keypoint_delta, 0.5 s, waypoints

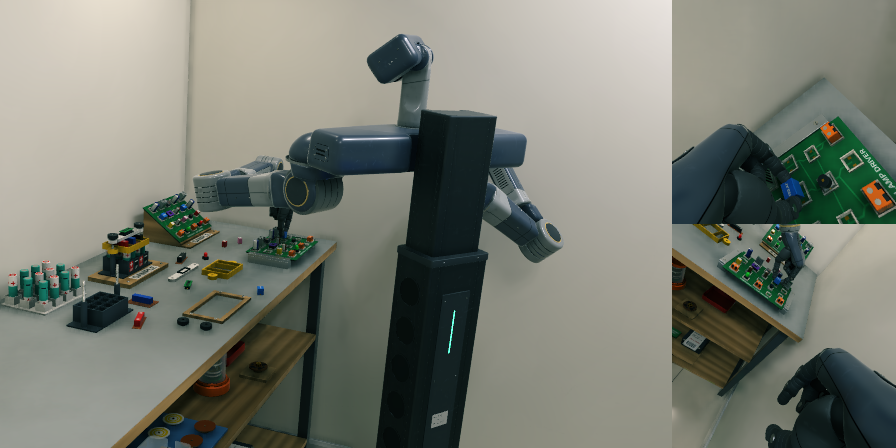R 340 488 2015, 0 100 0, -93 0 36, 11, tips 14 28 124, 15 66 125, 7 43 74, -10 40 66, -21 39 60. L -105 594 2071, 1 100 -1, -28 0 -96, 6, tips 15 -33 124, 15 -62 125, 6 -45 63, -10 -42 56, -22 -41 51. Base. Camera 650, 2 26 97, 100 -9 0

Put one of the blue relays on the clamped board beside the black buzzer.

R500500500495500501503500498t500500500i500499500m500500500r500500500l500500500 L497506500504501505500501494t501490497i502509497m500500500r500499499l501500500 B500500500
